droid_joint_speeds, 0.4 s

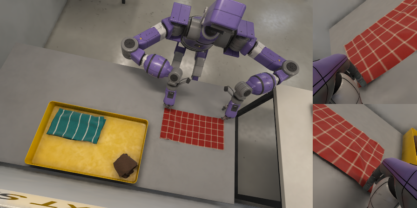R joints 120 50 -89 126 58 -82 77, 483 -121 826, -14 0 -99, 99 3 -14, 26, tips 15 18 125, 15 76 125, 6 43 74, -10 41 66. L joints 130 69 -100 129 61 -72 68, 473 227 826, -14 0 -99, -99 -3 14, 26, tips 15 -18 125, 15 -75 125, 6 -43 74, -10 -40 66. Torso joints 290. Base. Camera 939 -240 1882, -38 4 -93, -20 97 12

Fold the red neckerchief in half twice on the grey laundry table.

[0.04, 0.04, 0.05, 0.15, 0.07, -0.10, 0.07, 0.73, 0.000, 0.000, 0.000, 0.000, 0.000, 0.000, 0.000, 0.000, 0.000, 0.000, 0.000, 0.000, 0.13, 0.07, -0.04, 0.15, 0.07, -0.07, 0.04, 0.72, 0.000, 0.000, 0.000, 0.000, 0.000, 0.000, 0.000, 0.000, 0.000, 0.000, 0.000, 0.000, 0.001, 0.000, 0.000, 0.000]
